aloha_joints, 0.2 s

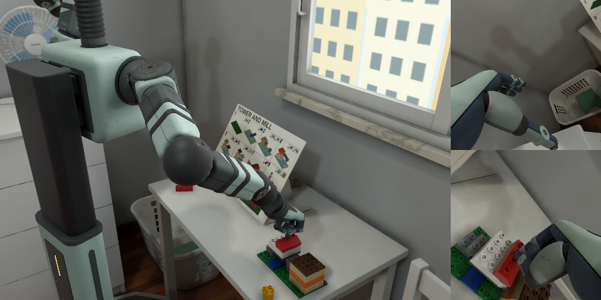R joints 103 124 38 117 14 23 -100, 262 -484 103, 1 0 -100, 95 -31 1, 0, tips 18 37 67, 15 39 104, 5 37 62, -8 34 56. L joints 157 -10 -96 140 -73 -27 -45, 276 387 467, 0 0 -100, -100 0 0, 81, tips 13 10 103, 18 -89 104, 3 -90 105, -11 -90 102. Torso joints 800. Base. Camera -512 -960 792, 67 60 -43, 67 -75 -1
[2.732, -0.174, -1.674, 2.441, -1.278, -0.464, -0.792, 1.00, 0.013, 0.010, 0.103, 0.018, -0.089, 0.104, 0.003, -0.090, 0.105, -0.011, -0.090, 0.102, 1.801, 2.166, 0.667, 2.043, 0.250, 0.398, -1.744, 0.00, 0.018, 0.037, 0.067, 0.015, 0.039, 0.104, 0.005, 0.037, 0.062, -0.008, 0.034, 0.056, 0.800, 0.000, 0.000, 0.000]

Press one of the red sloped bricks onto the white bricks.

[2.731, -0.176, -1.673, 2.443, -1.278, -0.462, -0.791, 1.00, 0.013, 0.010, 0.103, 0.018, -0.089, 0.104, 0.003, -0.090, 0.105, -0.011, -0.090, 0.102, 1.829, 2.152, 0.609, 2.017, 0.213, 0.395, -1.761, 0.00, 0.019, 0.038, 0.068, 0.014, 0.040, 0.105, 0.005, 0.037, 0.062, -0.008, 0.034, 0.055, 0.800, 0.000, 0.000, 0.000]
